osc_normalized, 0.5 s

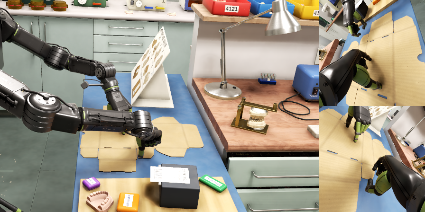R 613 -169 28, 5 12 -99, 36 92 13, 17, tips 17 25 106, 17 69 107, 6 43 74, -10 40 66, -21 39 60. L 524 31 16, 5 2 -100, -49 87 -1, 57, tips 15 4 125, 15 -93 126, 6 -44 74, -10 -40 66, -21 -39 60. Base. Camera 456 -1359 778, 15 89 -43, 99 -13 8

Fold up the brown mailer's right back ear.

[0.016, 0.009, -0.075, 0.000, 0.000, 0.000, 0.66, 0.000, 0.000, 0.000, 0.000, 0.000, 0.000, 0.000, 0.000, 0.000, 0.000, 0.000, 0.000, 0.000, 0.000, 0.000, -0.002, 0.001, -0.012, 0.000, 0.000, 0.000, 0.13, -0.001, -0.056, 0.004, -0.001, 0.059, 0.007, 0.000, 0.000, -0.019, 0.000, 0.000, -0.016, 0.004, 0.001, -0.015, 0.000, 0.000, 0.000]
